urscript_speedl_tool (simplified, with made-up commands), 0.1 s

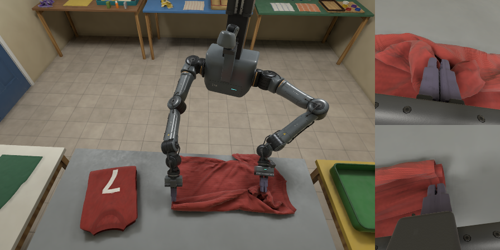R -80 1127 426, 0 68 -73, -100 0 0, 2. L 407 1087 458, -9 47 -88, -99 0 11, 6. Base. Camera 1937, 0 76 65, 100 0 0

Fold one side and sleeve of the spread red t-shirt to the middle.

right: speedl(in_tool([0.000, 0.000, 0.000, 0.00, 0.00, 0.00]), a=5)
right: rq_move(250)
left: speedl(in_tool([0.000, 0.000, 0.000, 0.00, 0.00, 0.00]), a=5)
left: rq_move(247)
set_base([0.000, 0.000, 0.00])
